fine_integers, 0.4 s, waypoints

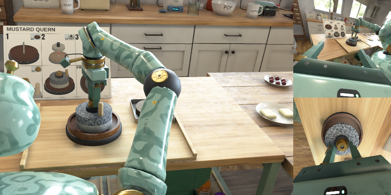R 637 -198 989, 0 0 -100, 97 26 0, 42. L 243 294 1133, 83 -55 -7, -55 -83 -4, 110. Base. Camera -244 -167 1457, 87 -20 -46, -20 -98 6
63675,-19814,98912,19148,24894,82,4215,24257,29350,113323,19652,-6342,18524,11000,0,0,0

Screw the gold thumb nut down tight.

63629,-19820,98962,7280,30582,79,4215,24258,29352,113323,19646,-6343,18532,11000,-6,-6,-7
